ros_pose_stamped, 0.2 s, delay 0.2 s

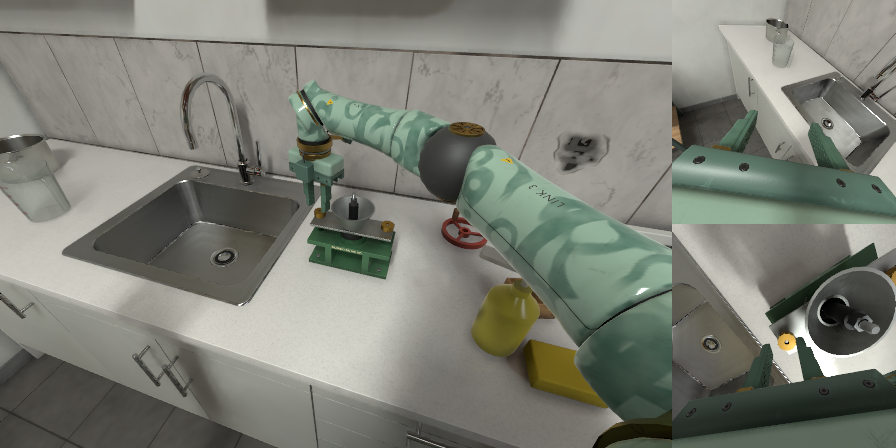R 646 -260 1027, 1 -1 -100, -90 -43 -1, 33. L 545 286 1170, 86 7 -50, 9 -100 1, 72. Base. Head -28 38. Camera 138 -40 1399, 70 -36 -62, -46 -89 0
right_pose: {position: {x: 0.6460, y: -0.2597, z: 1.0267}, orientation: {x: 0.847, y: -0.532, z: 0.007, w: 0.001}}
right_gripper: {position: 0.0334}
left_pose: {position: {x: 0.5452, y: 0.2865, z: 1.1702}, orientation: {x: -0.864, y: -0.040, z: -0.501, w: 0.018}}
left_gripper: {position: 0.0716}
base: {forward: 0.0000, left: 0.0000, turn_left: 0.000}
head: {pan: -0.482, tilt: 0.665}

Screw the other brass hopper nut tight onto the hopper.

right_pose: {position: {x: 0.6458, y: -0.2595, z: 1.0270}, orientation: {x: 0.989, y: -0.148, z: 0.005, w: 0.004}}
left_pose: {position: {x: 0.5452, y: 0.2866, z: 1.1702}, orientation: {x: -0.864, y: -0.040, z: -0.501, w: 0.018}}
